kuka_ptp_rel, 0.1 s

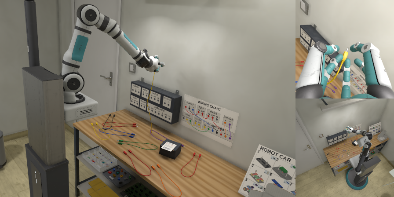R joints 17 8 123 -65 -40 154, 687 -32 1334, 89 35 -30, 26 -92 -30, 40, tips 0 -36 146, 35 -11 147, 21 30 146, 1 11 144, -7 -11 146. Torso joints 837. Base. Camera -531 -1158 1688, 67 66 -34, 72 -69 9

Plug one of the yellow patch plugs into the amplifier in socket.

PTP_REL {A1 -0.71, A2 -2.83, A3 0.27, A4 2.59, A5 3.15, A6 0.35}
GRIP(24.6)
